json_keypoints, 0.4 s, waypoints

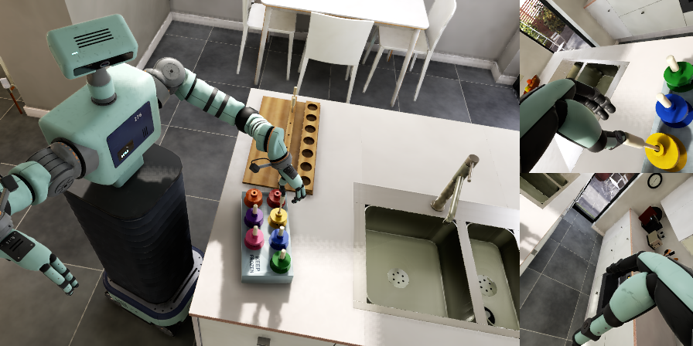R 312 -466 503, 0 0 -100, 100 0 0, 81, tips 13 -10 103, 18 89 104, 3 90 105. L 557 108 215, 0 0 -100, -100 10 0, 26, tips 13 -20 104, 20 -59 105, 5 -59 105. Base. Camera 728 -578 1160, -24 59 -77, 89 46 8
{"right": {"points": [311.9, -466.8, 623.0, 262.2, -466.5, 502.8, 362.8, -466.3, 503.2], "thumb": [12.6, -10.3, 103.3], "index": [17.8, 89.0, 104.3], "middle": [3.4, 89.6, 105.3]}, "left": {"points": [557.0, 108.5, 334.7, 534.1, 110.5, 214.7, 580.3, 105.9, 214.8], "thumb": [13.0, -20.2, 104.3], "index": [20.1, -59.0, 105.1], "middle": [5.2, -59.4, 105.5]}, "base": [0.0, 0.0, 0.000]}

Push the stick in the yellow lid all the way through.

{"right": {"points": [312.7, -466.6, 622.7, 262.8, -466.2, 502.6, 363.4, -466.1, 502.9]}, "left": {"points": [557.7, 108.6, 283.9, 534.2, 110.8, 163.9, 581.7, 106.0, 164.0], "thumb": [12.8, -19.3, 104.6], "index": [20.1, -59.3, 105.1], "middle": [5.2, -59.5, 105.4]}, "base": [-0.1, -0.1, 0.000]}
